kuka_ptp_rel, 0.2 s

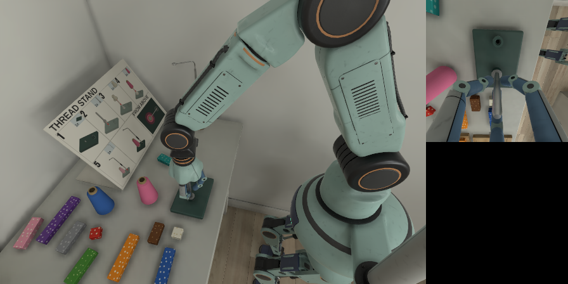R joints -16 18 116 -3 38 -139, 396 115 83, -1 0 -100, -92 39 1, 16, tips 0 -16 147, 14 8 147, -14 8 146. Torso joints 271. Base. Camera 209 419 668, 23 -64 -73, -94 -33 -1

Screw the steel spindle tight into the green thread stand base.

PTP_REL {A1 -0.11, A2 0.09, A3 -0.11, A4 -0.37, A5 0.11, A6 -21.75}
GRIP(16.4)
